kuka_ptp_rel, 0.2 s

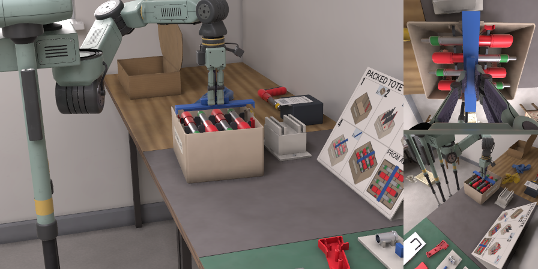R joints -70 111 71 120 62 95 -50, 600 26 197, 0 0 -100, -9 -100 0, 15. Torso joints 617. Base. Camera 102 -1728 695, 24 92 -32, 96 -26 -4

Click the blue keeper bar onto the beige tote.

PTP_REL {A1 -0.17, A2 -0.80, A3 1.07, A4 1.08, A5 1.17, A6 -0.85, A7 0.19}
GRIP(0.0)
